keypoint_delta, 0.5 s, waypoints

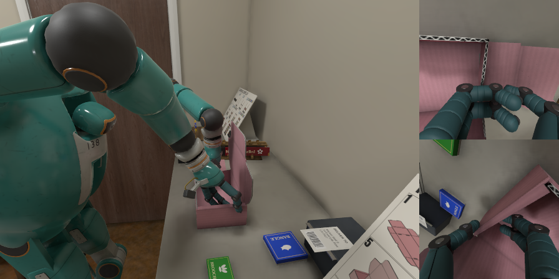R 50 368 491, 53 85 -3, -62 41 67, 35, tips 0 -25 145, 12 27 147, -12 26 146. L 5 398 701, 0 99 17, -8 -17 98, 0, tips 0 31 129, 12 23 93, -12 23 89. Base. Camera 425, -1 33 94, 100 2 0

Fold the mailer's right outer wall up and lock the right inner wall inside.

R492513492520484519518492495t500499500i500497500m500500500 L497511500499500504499500504t500500500i500498504m500498505 B500500500
